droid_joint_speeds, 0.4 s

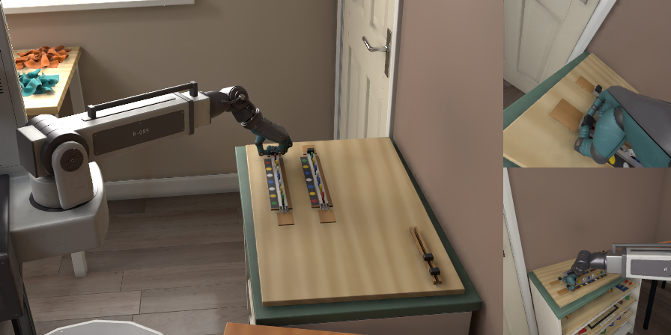R joints -22 86 40 -24 -55 45, 646 188 805, 2 4 -100, 97 -24 1, 3, tips 17 30 104, 19 63 105, 6 34 83, -8 30 74, -18 31 67. Torso joints 543. Base. Camera 101 -1509 1793, 23 84 -50, 96 -29 -3

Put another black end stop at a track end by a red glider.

[0.00, 0.00, -0.001, 0.00, 0.01, 0.00, 0.93, 0.000, -0.007, 0.001, 0.000, 0.006, 0.001, 0.000, 0.000, 0.000, 0.000, 0.000, 0.000, 0.000, 0.000, 0.000, 0.000, 0.000, 0.000, 0.000]
